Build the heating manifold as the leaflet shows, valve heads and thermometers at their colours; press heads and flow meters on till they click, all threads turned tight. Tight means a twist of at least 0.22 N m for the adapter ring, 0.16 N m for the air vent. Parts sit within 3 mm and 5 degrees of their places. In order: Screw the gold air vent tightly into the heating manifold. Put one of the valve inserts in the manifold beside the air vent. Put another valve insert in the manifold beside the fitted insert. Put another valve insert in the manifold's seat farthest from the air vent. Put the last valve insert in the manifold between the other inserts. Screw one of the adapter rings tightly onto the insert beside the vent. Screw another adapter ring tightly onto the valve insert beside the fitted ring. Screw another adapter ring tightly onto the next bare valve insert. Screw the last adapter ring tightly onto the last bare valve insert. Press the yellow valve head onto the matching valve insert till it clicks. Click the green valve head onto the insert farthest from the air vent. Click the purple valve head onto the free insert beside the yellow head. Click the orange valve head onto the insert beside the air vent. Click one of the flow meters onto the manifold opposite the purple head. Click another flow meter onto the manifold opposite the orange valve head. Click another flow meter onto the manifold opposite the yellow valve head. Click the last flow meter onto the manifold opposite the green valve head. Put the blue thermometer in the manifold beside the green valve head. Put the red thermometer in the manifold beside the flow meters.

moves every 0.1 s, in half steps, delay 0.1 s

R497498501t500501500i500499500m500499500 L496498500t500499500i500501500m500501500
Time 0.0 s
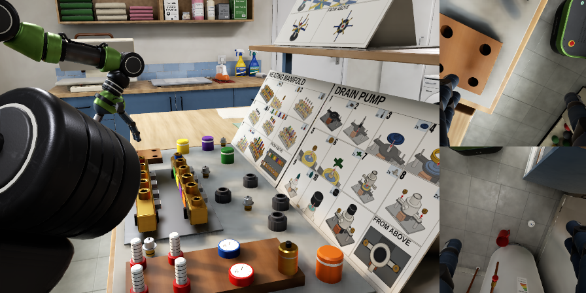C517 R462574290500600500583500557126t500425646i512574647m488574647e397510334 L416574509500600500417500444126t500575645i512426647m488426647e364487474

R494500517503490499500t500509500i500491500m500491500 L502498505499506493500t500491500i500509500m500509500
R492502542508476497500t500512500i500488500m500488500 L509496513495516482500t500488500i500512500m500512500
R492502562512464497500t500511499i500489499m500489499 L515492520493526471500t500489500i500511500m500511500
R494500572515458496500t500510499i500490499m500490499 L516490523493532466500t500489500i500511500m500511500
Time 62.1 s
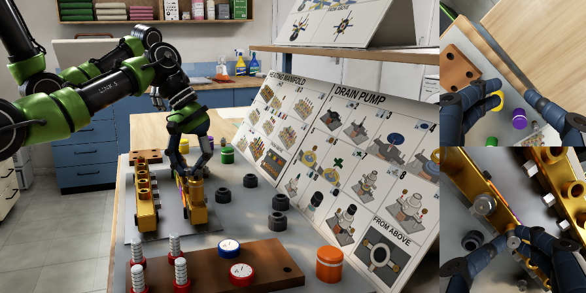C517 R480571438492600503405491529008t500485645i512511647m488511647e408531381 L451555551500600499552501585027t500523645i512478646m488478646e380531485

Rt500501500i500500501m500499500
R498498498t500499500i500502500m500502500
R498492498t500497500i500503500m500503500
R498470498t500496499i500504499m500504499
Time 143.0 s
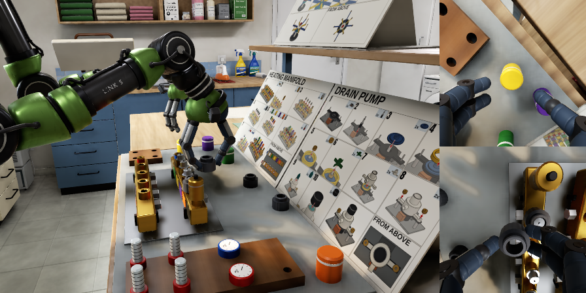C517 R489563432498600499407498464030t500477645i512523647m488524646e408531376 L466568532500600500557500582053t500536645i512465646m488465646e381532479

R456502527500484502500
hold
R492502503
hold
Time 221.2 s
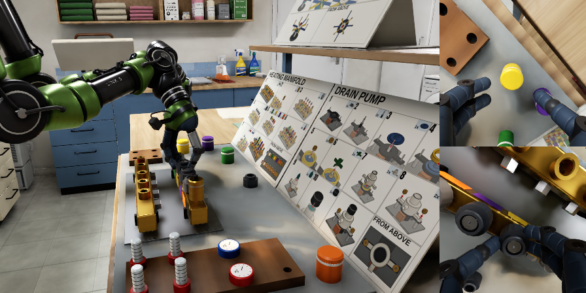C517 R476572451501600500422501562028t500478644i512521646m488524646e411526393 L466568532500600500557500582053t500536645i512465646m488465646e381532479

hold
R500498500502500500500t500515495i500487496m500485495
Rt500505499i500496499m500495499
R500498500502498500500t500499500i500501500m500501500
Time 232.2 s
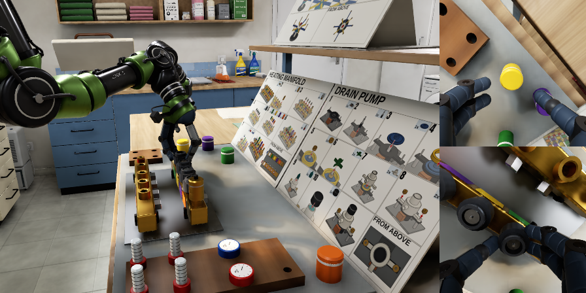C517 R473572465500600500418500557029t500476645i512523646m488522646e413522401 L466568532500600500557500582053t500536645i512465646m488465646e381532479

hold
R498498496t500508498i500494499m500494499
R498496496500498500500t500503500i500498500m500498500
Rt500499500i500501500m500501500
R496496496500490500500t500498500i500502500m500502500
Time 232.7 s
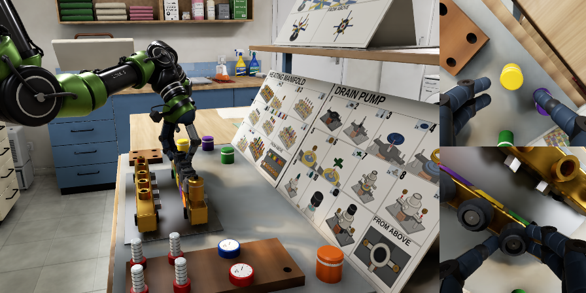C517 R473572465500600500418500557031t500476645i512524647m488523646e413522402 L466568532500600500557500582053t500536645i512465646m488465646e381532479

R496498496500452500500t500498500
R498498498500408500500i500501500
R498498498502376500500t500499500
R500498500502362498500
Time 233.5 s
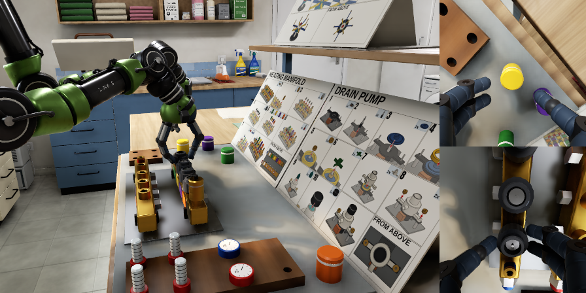C517 R472572465499600499412499452034t500473645i512524647m488524646e408529389 L466568532500600500557500582053t500536645i512465646m488465646e381532479

R498498498502530498500i500499500m500499500
R500498496502588500500t500509498i500493498m500494498
R500498498500626500500t500517495i500487496m500487496
R500498498500640500500t500522492i500484494m500483494
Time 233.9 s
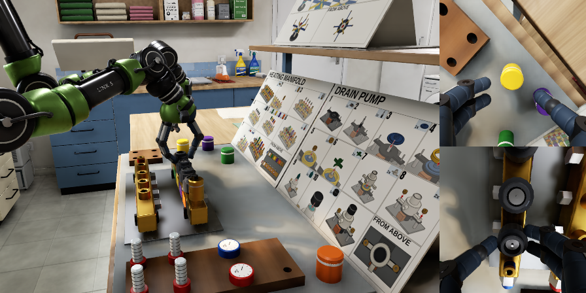C517 R473571465499600500403499477029t500475645i512521646m488522646e408528390 L466568532500600500557500582053t500536645i512465646m488465646e381532479

R500498498500644498500m500483494
R500498496500636498500t500516495i500487496m500486496
R500498496498596498500t500505499i500496499m500495499
R500498496498544498500t500499500i500501500m500501500
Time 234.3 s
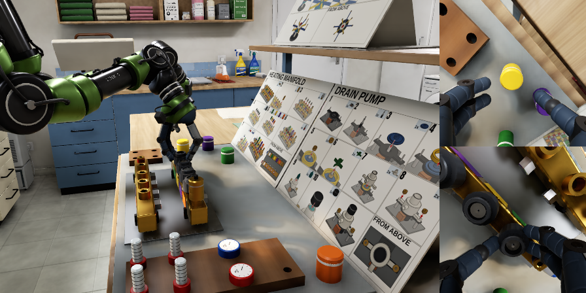C517 R472571465500600501411499546028t500476644i512521646m488522646e411524398 L466568532500600500557500582053t500536645i512465646m488465646e381532479

R500498498498470500500t500497500i500502500m500502500
R500498498500412500500t500496500i500502500m500502500
R498500498500376500500
R498498498500362500500m500501500
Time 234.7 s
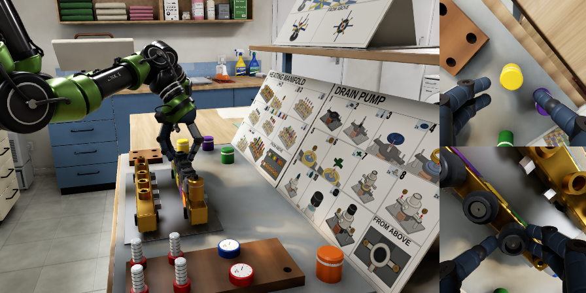C517 R473571465500600500404499530035t500473645i512525647m488525647e411524398 L467568532500600500557500582053t500536645i512465646m488465646e381532479

R498498500500358498500t500501500i500501500m500502500
R500498500502364498500t500502501i500496500m500496500
R500498500502404498500t500503501i500495500m500495500
R500496500502458498500t500500501i500495500m500495500
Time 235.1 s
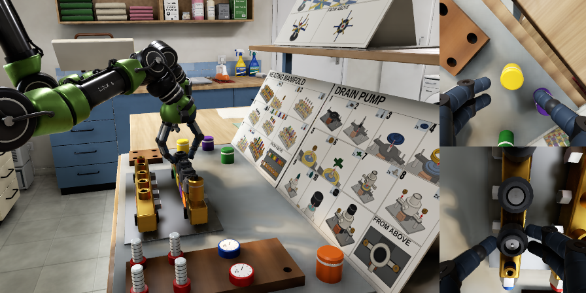C517 R473571465500600499415499447033t500473645i512523647m488523647e407529387 L466568532500600500557500582053t500536645i512465646m488465646e381532479

R498498498502530498500t500503499i500497499m500497499
R500498496502588500500t500512496i500491497m500491497
R500500498502624500500t500520493i500485495m500485495
R500498498500638500500t500521492i500484494m500483494
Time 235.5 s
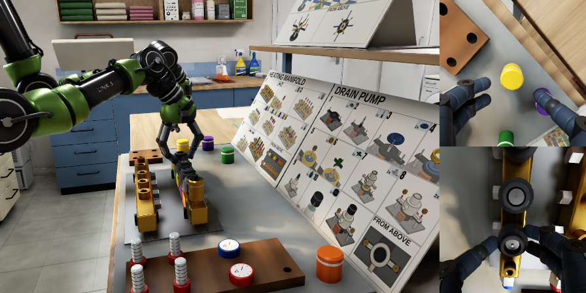C517 R473572465499600500405499468029t500475645i512521646m488522646e407529388 L466568532500600500557500582053t500536645i512465646m488465646e381532479

R498498498500642498500t500521492i500483494m500482494
R498498496498636498500t500515495i500487496m500486496
R500496496498596498500t500505499i500496499m500495499
R500496496498542500500t500499500i500501500m500501500
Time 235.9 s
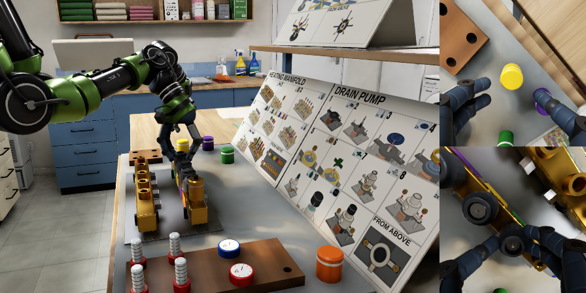C517 R472572465500600501411500546028t500476644i512521646m488522646e411524398 L466568532500600500557500582053t500536645i512465646m488465646e381532479

R500498498498470500500t500498500i500502500m500502500
R500498498500412500500t500497500i500502500m500502500
R498500498500376500500
R498498498500362500500
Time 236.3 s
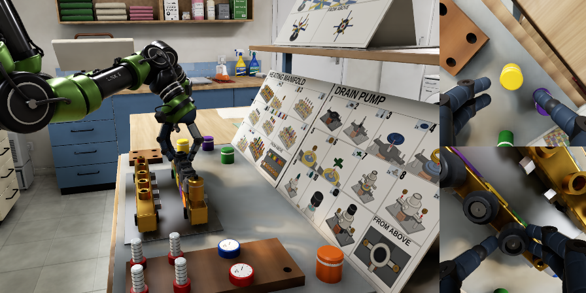C517 R473571465500600500404500530034t500473644i512524647m488525647e411524398 L466568532500600500557500582053t500536645i512465646m488465646e381532479

R498498500500358498500i500501500m500502500
R500498500502366498500t500502501i500496500m500495500
R500498500502404498500t500498501i500495500
R500498500504458498500i500495500m500494500
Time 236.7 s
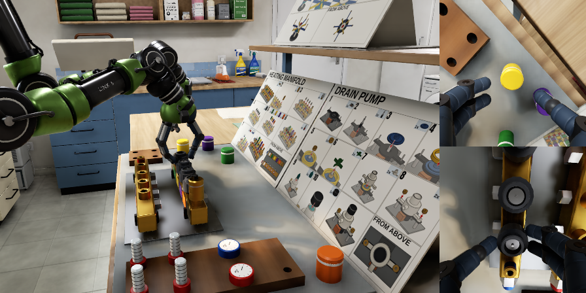C517 R473572465500600499412499453033t500473645i512523647m488524647e407529389 L466568532500600500557500582053t500536645i512465646m488465646e381532479

R498498498502530500500t500503499i500497499m500497499
R500500496502588500500t500513497i500490497m500491497
R500500498500624500500t500521493i500485494m500484494
R500498498500640498500t500522492i500484494m500483494
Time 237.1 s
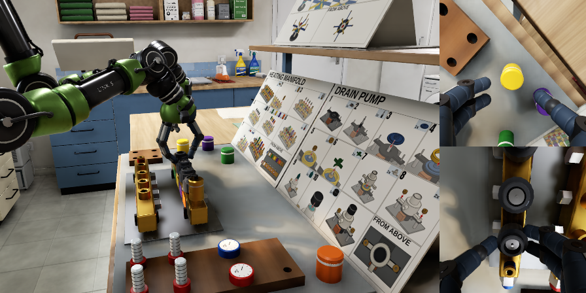C517 R473572465499600500403499478029t500475645i512521646m488521647e408528390 L466568532500600500557500582053t500536645i512465646m488465646e381532479

R500498496500642498500i500483494m500482493
R500496496500636498500t500516495i500487496m500486496
R500496496498596498500t500505499i500495499m500495499
R500496496498544498500t500499500i500501500m500501500
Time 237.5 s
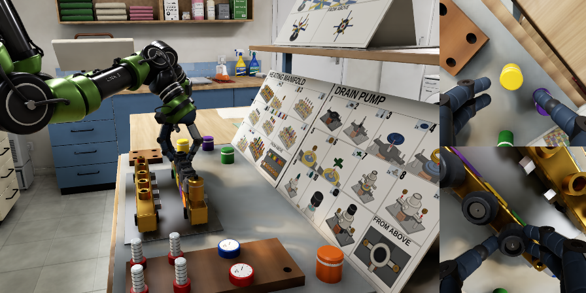C517 R473572465500600501411499546029t500475644i512521646m488521647e411524398 L466568532500600500557500582053t500536645i512465646m488465646e381532479

R500498496498470500500t500497500i500502500m500502500
R500498498500412500500t500497500i500502500m500502500
R498500498500374500500
R498498498500360500500t500501500
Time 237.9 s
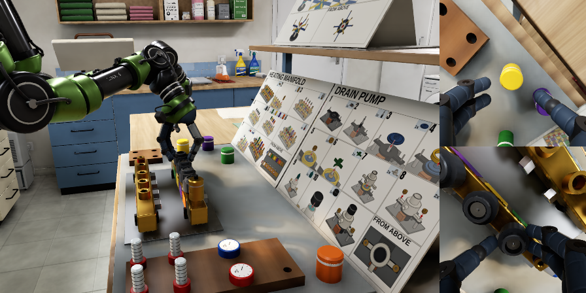C517 R473572465499600500405499530035t500472645i512525647m488524647e411524398 L467568532500600500557500582053t500536645i512465646m488465646e381532479

R498498498500356498500
R500498500502364498500t500502501i500496500m500495500
R500498500502404498500t500499501i500495500m500494500
R500496500504458498500i500495500m500494500
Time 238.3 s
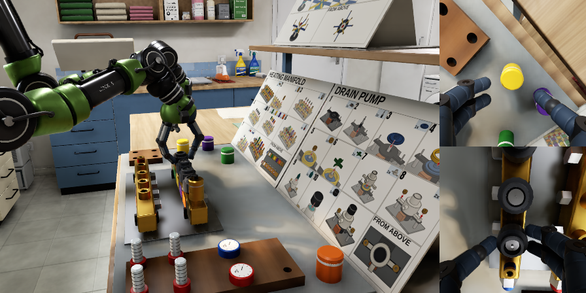C517 R472572465499600499412499452033t500473645i512523647m488523647e408529389 L466568532500600500557500582053t500536645i512465646m488465646e381532479

R500498498502530498500t500504499i500497499m500496498
R500498498502586500500t500513496i500491497m500490496
R500498498502624500500t500521493i500485495m500484494
R500498498500640498500t500521492i500484494m500482493
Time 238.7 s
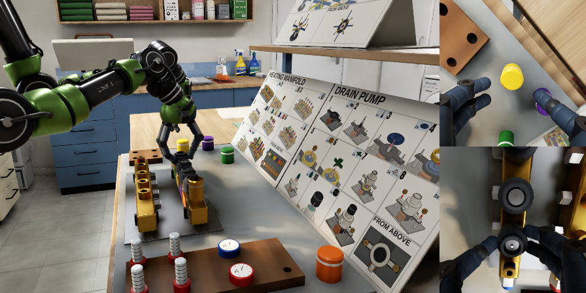C517 R472572465499600500405499468029t500475645i512521646m488521647e407529388 L466568532500600500557500582053t500536645i512465646m488465646e381532479

R500498498500644498500t500521492i500483494m500481493
R500496498498636498500t500515495i500487496m500485495
R500496498498596498500t500505499i500496499m500495499
Rt500499500i500501500m500501500
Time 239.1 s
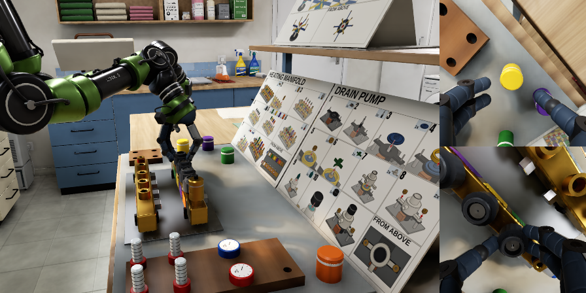C517 R472572465500600501411499545028t500476644i512520646m488521647e411524398 L466568532500600500557500582053t500536645i512465646m488465646e381532479

Rt500497500i500502500m500502500
Rt500497500i500502500m500503500
hold
Rt500500501
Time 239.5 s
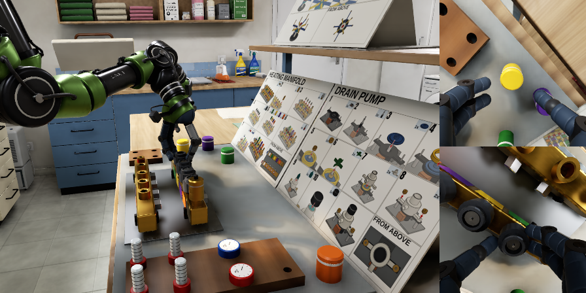C517 R473572465500600500418500557035t500473644i512524647m488525647e413522401 L466568532500600500557500582053t500536645i512465646m488465646e381532479

Rt500501500
hold
R498498498500476500500i500500499
R498500498502432500500t500501500
R498500498500390500500
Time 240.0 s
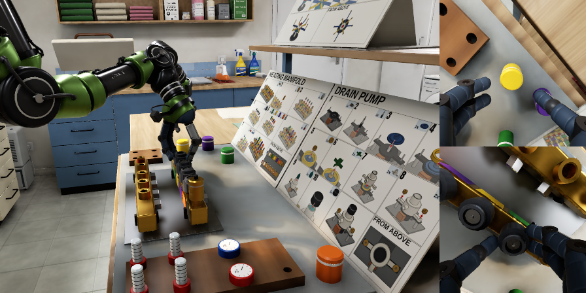C517 R473572465500600500414500551034t500474644i512525647m488526647e413522401 L466568532500600500557500582053t500536645i512465646m488465646e381532479

R498500498500368500500
R498498498500360498500
R498498500502358498500
R500498500504384498500t500498501i500496501m500494500
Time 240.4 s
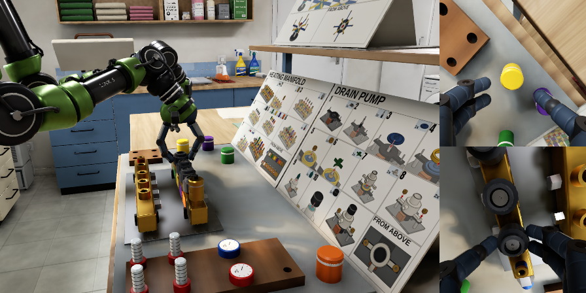C517 R472572465499600499405499469035t500473645i512524646m488526647e408528390 L466568532500600500557500582053t500536645i512465646m488465646e381532479

R500498500504428498500
R500498498502494498500i500496500m500494499
R500498496500562500500t500505499i500497499
R500498496500610500500t500514496i500491497m500490496
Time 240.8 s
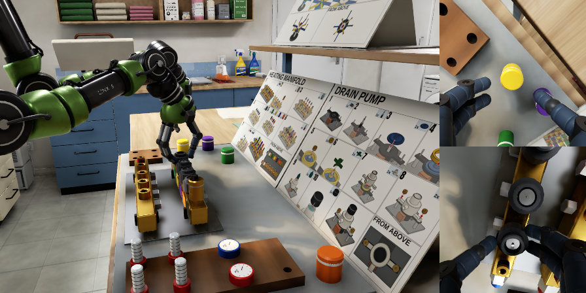C517 R472572465500600500416500446034t500472646i512523647m488522647e407529387 L466568532500600500557500582053t500536645i512465646m488465646e381532479

R500498498500634500500t500521492i500485494m500484494
R500498498500642498500t500521492i500484494m500482493
R500498496500644498500t500521492m500481493
R500496496500620498500t500510497i500492498m500490497
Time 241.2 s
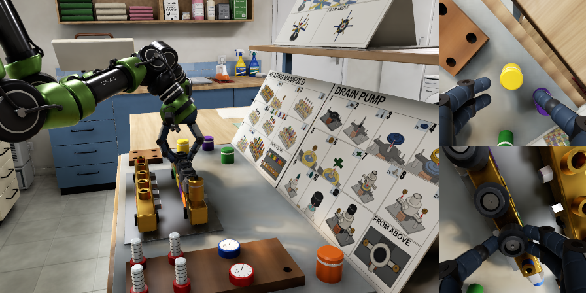C517 R472572465499600500402499518028t500476644i512520646m488521646e409526394 L467568532500600500557500582053t500536645i512465646m488465646e381532479

R500496496498574498500t500499500i500500501m500499500
R500496496498508498500t500498500i500502500m500501500
R500498498498440500500t500497501i500502500m500502500
R500498498500392500500t500498500i500502499
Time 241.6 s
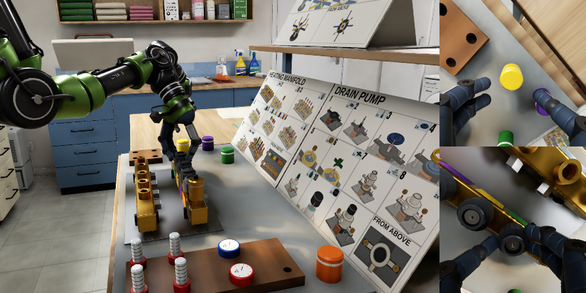C517 R473572465500600500414500551032t500474644i512523647m488523647e412523401 L466568532500600500557500582053t500536645i512465646m488465646e381532479

R500498498500368500500
R498498498500360498500t500499500m500501500
R498498500502358498500t500501500i500501500
R500498500502382498500t500503501i500497501m500494500
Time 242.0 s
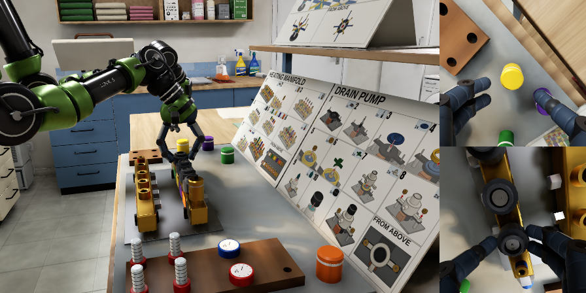C517 R472572465499600499402499479035t500472645i512524646m488524647e408527392 L466568532500600500557500582053t500536645i512465646m488465646e381532479

R500498500502428498500m500494500
R500498498502494498500t500498501i500496501m500494500
R498500496502562500500t500503499i500497499m500496498
R500500496502610500500t500512496i500491497m500490496
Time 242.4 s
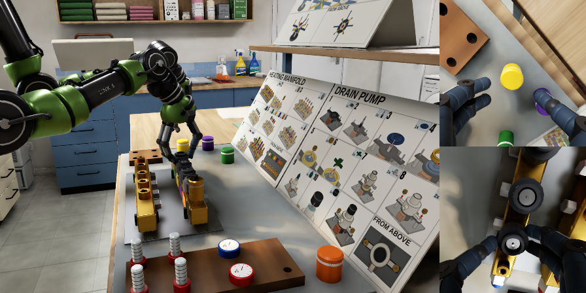C517 R472572465500600499415500447033t500473646i512523647m488522648e407529387 L466568532500600500557500582053t500536645i512465646m488465646e381532479

R500500498500634498500t500521493i500486495m500484494
R500498498500642498500t500521493
R500496496498642498500t500517494i500489496m500485495
R500496496500618498500t500508498i500494498m500493498
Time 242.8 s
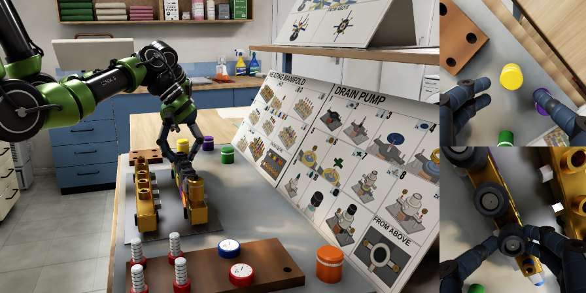C517 R473572465499600501402499519029t500475645i512521646m488521646e409526394 L467568532500600500557500582053t500536645i512465646m488465646e381532479

R500496496498572498500t500499500i500499500m500499500
R500496496500506498500t500498500i500501500m500501500
R500498498500438500500t500497500i500502500m500502500
R500498498500390500500
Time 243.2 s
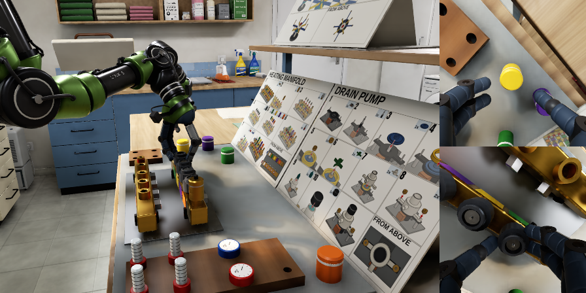C517 R473572465500600500414500552033t500473645i512523647m488523647e413523401 L466568532500600500557500582053t500536645i512465646m488465646e381532479

R498498498500366500500
R498498498500358498500t500501500
R498498500502356498500
R500498500502382496500t500504501i500496500m500494500
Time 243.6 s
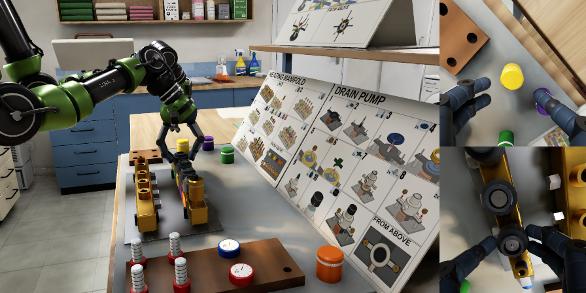C517 R472572465499600499402499480035t500472645i512524646m488524647e408527392 L466568532500600500557500582053t500536645i512465646m488465646e381532479

R502498502504426496500t500499501
R500498500502494498500i500496500m500494500
R500498498502560500500t500505498i500497499m500496498
R500498498500608500500t500515495i500491497m500490496
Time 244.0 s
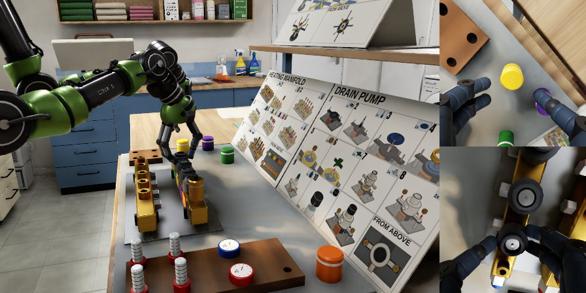C517 R472572465500600499415500447033t500472646i512522647m488522647e407529387 L466568532500600500557500582053t500536645i512465646m488465646e381532479

R502498498502634498500t500522492i500485495m500484494
R500498498500642498500t500522492i500485494m500482493
R500496498500644498500i500484494m500481493
R500496498498618498500t500510497i500492498m500490497
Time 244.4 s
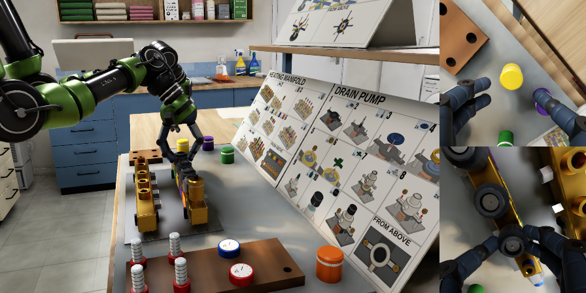C517 R472572465499600500402499518028t500476644i512520646m488521647e409527394 L467568532500600500557500582053t500536645i512465646m488465646e381532479

R500496498498574498500t500499500i500500501m500500501
R500496498498508498500t500498500i500502500m500502500
R500498498500440500500t500497500i500502500m500502500
R500498498500392500500i500502499m500502499
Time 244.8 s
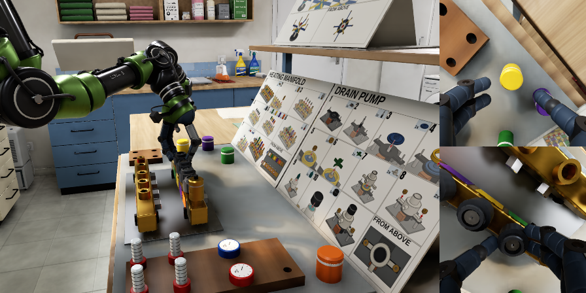C517 R472572465500600500414500551032t500474644i512523647m488523647e413523401 L466568532500600500557500582053t500536645i512465646m488465646e381532479

R500498498500366500500
R500498498502360498500
R498498500502358498500i500502500m500502500
R500498500502384498500t500503501i500497501m500495500
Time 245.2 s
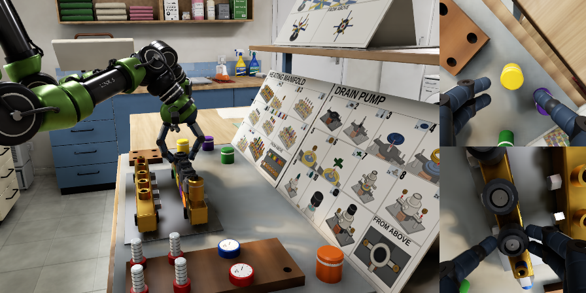C517 R472572465499600499402499479035t500472644i512524646m488525646e408527392 L466568532500600500557500582053t500536645i512465646m488465646e381532479

R500498500502428498500m500495500
R500498498502494498500t500503501
R498500498502560500500t500500501i500499500m500499500
R498500496502608500500t500508498i500493498m500493498
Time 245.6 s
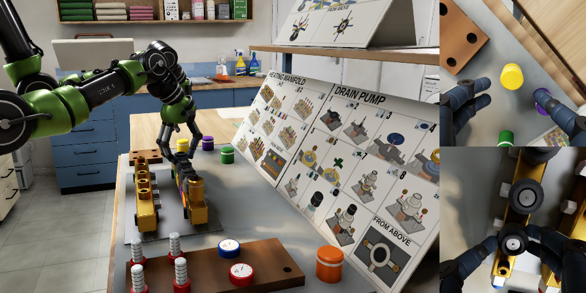C517 R472572465500600499412499452032t500474646i512523647m488523647e407529388 L466568532500600500557500582053t500536645i512465646m488465646e381532479

R500500498502634500500t500517494i500487496m500487496
R500498496500642498500t500520492i500487495m500485495
R500496496498644498500t500516494i500489496m500487496
R500496496498618498500t500507498i500495498m500493498
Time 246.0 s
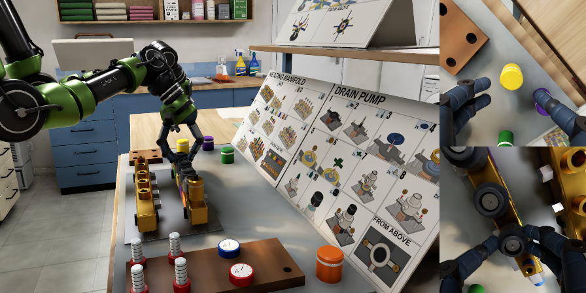C517 R473572465499600501402499519028t500476645i512521646m488522646e409526394 L467568532500600500557500582053t500536645i512465646m488465646e381532479

R500496496498572498500t500499501i500500501m500499500
R500496496500506498500t500497501i500501500m500501500
R500496498500438500500t500496500i500502500m500502500
R498498498500390500500t500496500i500502500m500502500
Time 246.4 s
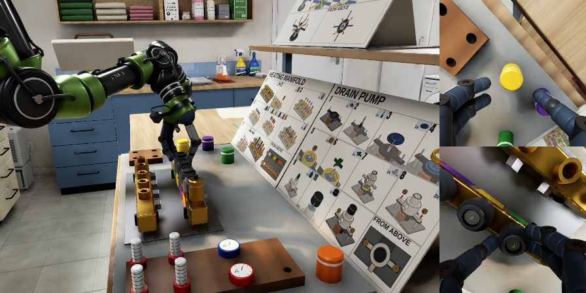C517 R473572465500600500415500552033t500474646i512523647m488524647e413523401 L466568532500600500557500582053t500536645i512465646m488465646e381532479

R498500498500366500500t500499500
R498500500500358498500i500501500
R500498500502356498500i500503500m500502500
R500496502502382498500t500505500i500494500m500494500
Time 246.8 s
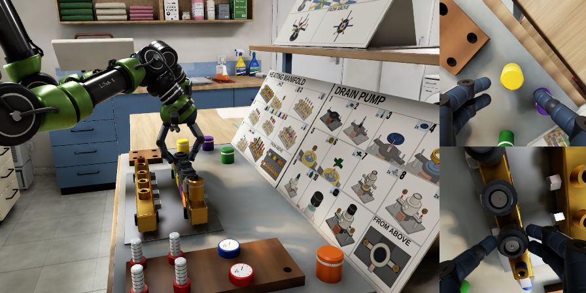C517 R472572465499600499405499469037t500472645i512525647m488526647e408528390 L466568532500600500557500582053t500536645i512465646m488465646e381532479

R502496500504428498500t500501500i500494500m500494500
R500498500504494498500t500499500
R498498498502560500500t500504499i500497499m500497499
R498498498502608500500t500513496i500490496m500490496
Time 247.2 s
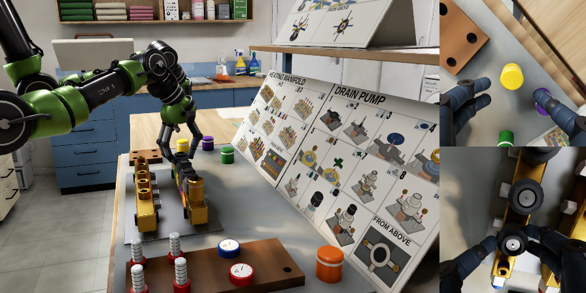C517 R472572465500600500412499452032t500472646i512521647m488522647e407529388 L466568532500600500557500582053t500536645i512465646m488465646e381532479

R500498498500634498500t500522492i500485494m500484494
R500498498500642498500t500523491i500484494m500483494
R500498498500644498500t500522492
R500496498500620498500t500511497i500492498m500491498
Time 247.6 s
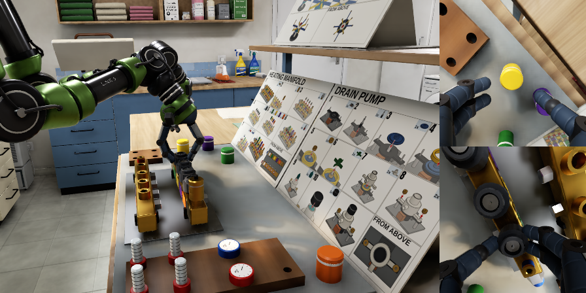C517 R472572465499600500402499518028t500476644i512520646m488521646e409527394 L467568532500600500557500582053t500536645i512465646m488465646e381532479

R500496498498574498500t500499500i500499500m500499500
Rt500498500i500501500m500501500
Rt500497500i500502499m500502499
Rt500498500m500502499
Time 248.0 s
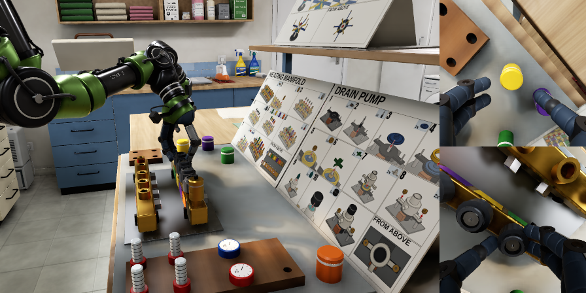C517 R472572465500600500418500557032t500473645i512522647m488523647e413522401 L466568532500600500557500582053t500536645i512465646m488465646e381532479

Rt500498500i500501500
Rt500501500
hold
R498498498500492500500
R498498498500454500500
R498500498500410500500
